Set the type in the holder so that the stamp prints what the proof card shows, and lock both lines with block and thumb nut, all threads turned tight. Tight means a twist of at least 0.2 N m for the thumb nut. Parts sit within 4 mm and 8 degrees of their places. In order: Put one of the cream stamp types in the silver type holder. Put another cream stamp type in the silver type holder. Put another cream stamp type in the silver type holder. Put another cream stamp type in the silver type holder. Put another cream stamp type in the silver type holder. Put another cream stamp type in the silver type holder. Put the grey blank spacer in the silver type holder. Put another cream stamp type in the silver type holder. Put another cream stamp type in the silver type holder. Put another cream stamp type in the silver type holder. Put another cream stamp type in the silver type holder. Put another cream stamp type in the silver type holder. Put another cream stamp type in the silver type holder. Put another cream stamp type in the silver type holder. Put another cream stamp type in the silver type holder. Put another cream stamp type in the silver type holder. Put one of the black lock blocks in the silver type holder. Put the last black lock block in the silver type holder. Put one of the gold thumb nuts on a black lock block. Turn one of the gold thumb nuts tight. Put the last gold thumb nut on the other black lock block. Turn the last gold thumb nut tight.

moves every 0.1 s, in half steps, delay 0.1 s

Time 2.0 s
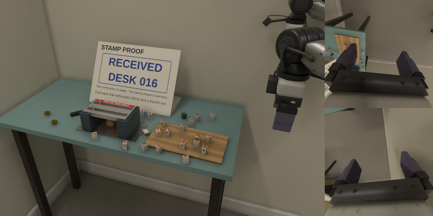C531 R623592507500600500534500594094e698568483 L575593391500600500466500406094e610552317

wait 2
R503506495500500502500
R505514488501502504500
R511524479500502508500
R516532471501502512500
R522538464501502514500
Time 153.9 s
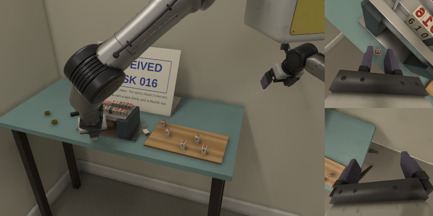C531 R611619492488582556598500520094e659590397 L434655467479571567596500529029e466561385

L498528512500502500500
L500536502
L500534500
L500524500
L498512500500500500485
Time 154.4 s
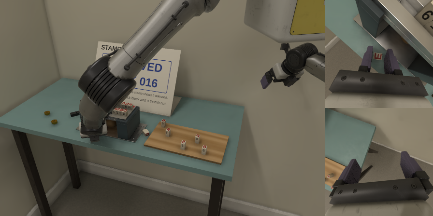C531 R611619492488582556598500520094e659590397 L433662470480571568596500528029e471569390

hold
hold
hold
hold
hold
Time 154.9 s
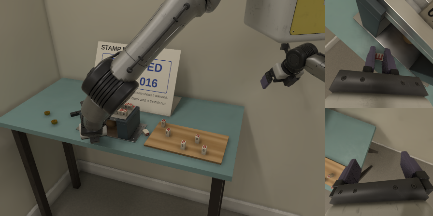C531 R611619492488582556598500520094e659590397 L433663470480571568596500528019e472571391

L500498500
L500486500500500500495
L500468500
L498440500
L496416501
L498400500
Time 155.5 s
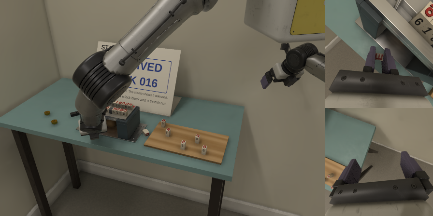C531 R611619492488582556598500520094e659590397 L433659470480571568596500528018e467564388

L500396502
L499398508502496500500
L497406519502486500500
L489430538502466500500e462430544
L482458555502448500500e480482545
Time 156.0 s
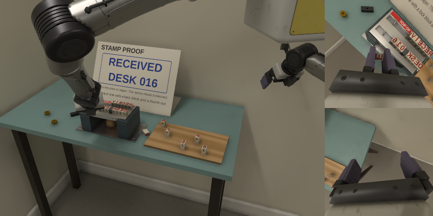C531 R611619492488582556598500520094e659590397 L433634470478571567595500530018e451536389

L478484568500430500500e507554535
L477506576500416500500e537622533
L480524580498410498500e561658554
L487540573500420498500
L490546558500438500500
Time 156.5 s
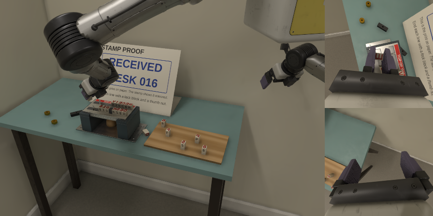C531 R611619492488582556598500520094e659590397 L427628488442571541558500581018e455552400

L495550531500466500500
L498544510500486500500
L498528498500496502500
L498514498
hold
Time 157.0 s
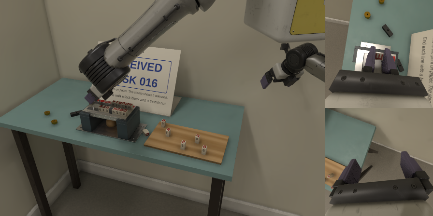C531 R611619492488582556598500520094e659590397 L426638496433571523532500595018e465569413

hold
hold
hold
L500500500500500500511
hold
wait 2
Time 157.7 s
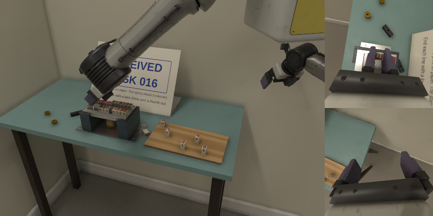C531 R611619492488582556598500520094e659590397 L426639496433571523532500595021e466570413

hold
L500490500
L500478500
L500458500499500496500
L498442500496500488500
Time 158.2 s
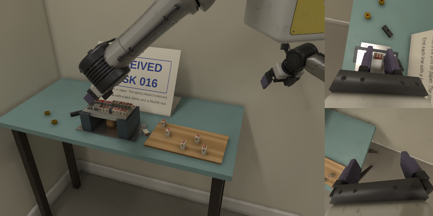C531 R611619492488582556598500520094e659590397 L426638496433571523532500595029e465569412

L494448503489500469500
L490468501480500446500
L490496501473500427500
L492516503471500415500e493494564
L497528505477500427500
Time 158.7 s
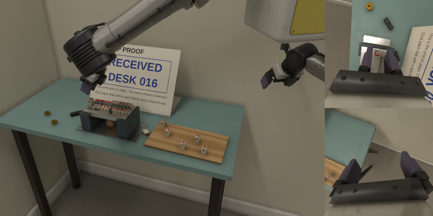C531 R611619492488582556598500520094e659590397 L424628496461591512532501595029e457558415

L503532504484500448500
L502522500492500473500
L502510500
L500502500500500498500
hold
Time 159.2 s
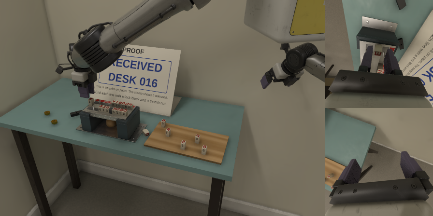C531 R611619492488582556598500520094e659590397 L424634496500600500532500595029e459561427

hold
L498506500500496502500
L498514498500494502500
L498528500
L500536500
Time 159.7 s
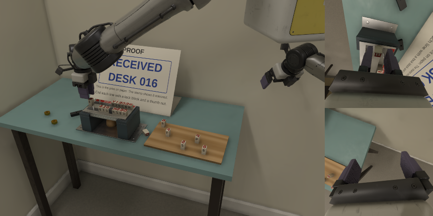C531 R611619492488582556598500520094e659590397 L424635496500600500530500595029e460562428

L502530500
L500516500500500500485
hold
hold
hold
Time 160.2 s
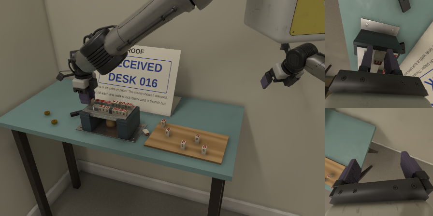C531 R611619492488582556598500520094e659590397 L424641496500600500529500596029e462564431

hold
hold
L500498500
L500484500500500500495
L502470500
L512462498
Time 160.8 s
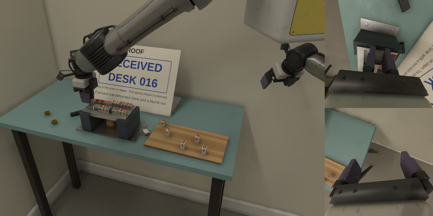C531 R611619492488582556598500520094e659590397 L424640497500600500530500596018e461564430

L528464500
L561486501498502498500
L585510501500504498500
L583530500500504498500
L561534499
